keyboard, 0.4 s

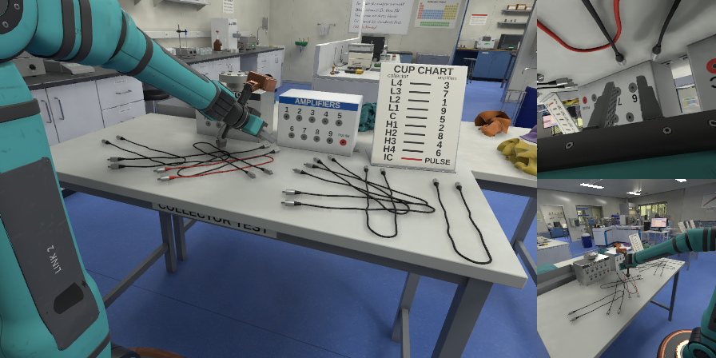R 5 306 937, 60 59 54, -66 0 75, 27. Camera 364, 1 43 90, 100 -3 0

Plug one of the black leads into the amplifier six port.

> d10 f11 w5
